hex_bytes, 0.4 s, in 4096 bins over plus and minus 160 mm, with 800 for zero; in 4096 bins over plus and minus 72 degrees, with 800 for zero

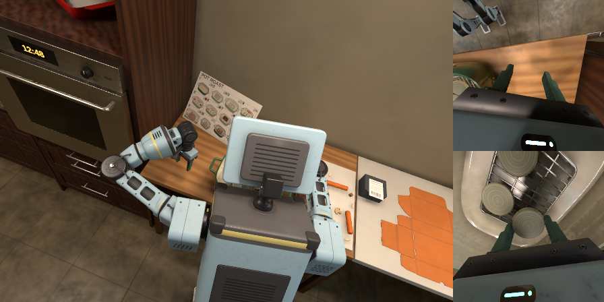R 241 1156 731, 1 100 0, 43 0 -91, 62. L -41 1051 752, -5 100 -6, -76 0 65, 60. Base. Camera 2081, 12 77 63, 99 -15 0

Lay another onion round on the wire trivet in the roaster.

7E57FD93C7FD7F88014CE80080080080080080074A800800800
